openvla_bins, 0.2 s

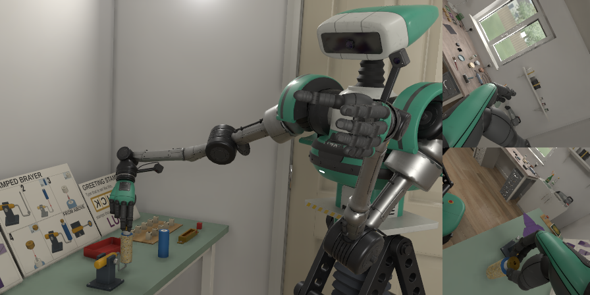R -291 241 1709, -7 99 14, 8 14 -99, 17, tips 16 31 124, 24 64 125, 5 62 125, -10 43 56, -22 42 51. L 136 -56 738, -90 -14 -41, -36 -29 89, 96, tips 15 12 123, 21 -106 124, 4 -106 125, -13 -107 122, -28 -104 102. Base. Camera 658, 5 -99 -15

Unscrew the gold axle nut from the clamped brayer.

128 128 128 127 143 130 49 128 122 129 128 132 129 128 131 128 128 128 128 128 128 128 128 128 128 128 128 128 255 128 128 128 128 128 128 128 128 128 128 128 128 128 128 128 128 128 128
